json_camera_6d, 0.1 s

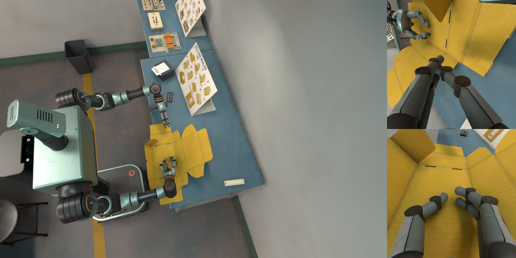R -163 199 1378, -15 -59 79, 97 -23 1, 12, tips 0 -15 145, 12 14 146, -12 15 147. L -185 -41 1415, 21 91 36, -32 -29 90, 0, tips 0 -24 140, 12 -23 157, -12 -24 157. Base. Camera 2167, 8 -41 -91
{"right": {"position": [-0.163, 0.199, 1.378], "rotation": [-0.180, -0.771, -0.610, 0.973, -0.232, 0.006], "gripper": 0.012, "thumb": [0.000, -0.015, 0.145], "index": [0.012, 0.014, 0.146], "middle": [-0.012, 0.015, 0.147]}, "left": {"position": [-0.185, -0.041, 1.415], "rotation": [-0.925, 0.304, -0.228, -0.317, -0.286, 0.904], "gripper": 0.000, "thumb": [0.000, -0.024, 0.140], "index": [0.012, -0.023, 0.157], "middle": [-0.012, -0.024, 0.157]}, "base": [0.000, 0.000, 0.000]}

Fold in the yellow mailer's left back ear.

{"right": {"position": [-0.166, 0.202, 1.383], "rotation": [-0.166, -0.779, -0.604, 0.973, -0.228, 0.025], "gripper": 0.009, "thumb": [0.000, -0.015, 0.145], "index": [0.012, 0.014, 0.146], "middle": [-0.012, 0.007, 0.144]}, "left": {"position": [-0.144, -0.040, 1.451], "rotation": [-0.905, 0.351, -0.241, -0.327, -0.210, 0.921], "gripper": 0.000, "thumb": [0.000, -0.031, 0.134], "index": [0.012, -0.015, 0.156], "middle": [-0.012, -0.019, 0.157]}, "base": [0.000, 0.000, 0.000]}
